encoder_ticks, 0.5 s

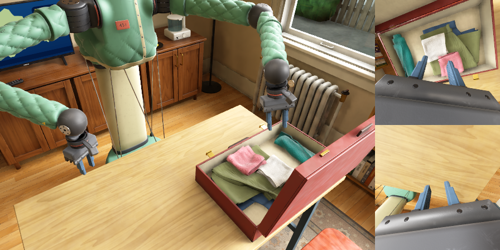R joints 82 74 -96 110 83 -79 11, 655 -487 193, 0 0 -100, 45 -89 0, 33. L joints 88 31 -92 77 78 -76 16, 974 150 293, 28 0 -96, -51 -85 -14, 46. Torso joints 762. Base. Camera 1410 -603 939, -62 47 -63, 60 80 1
2986,2886,952,3304,2994,1154,2171,33,3049,2396,1001,2919,2932,1186,2231,46,762,0,0,2048

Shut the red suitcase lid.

2984,2885,949,3303,2992,1158,2171,33,3080,2402,996,2930,2863,1243,2079,49,766,0,0,2048
